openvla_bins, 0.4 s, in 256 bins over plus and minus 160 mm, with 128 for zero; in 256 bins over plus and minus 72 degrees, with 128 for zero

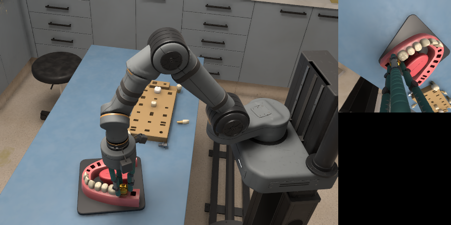R -148 238 1165, -1 76 64, -100 -6 5, 32. Base. Camera 1869, 5 -77 -64

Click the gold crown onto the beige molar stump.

128 133 133 128 128 128 2 128 128 128
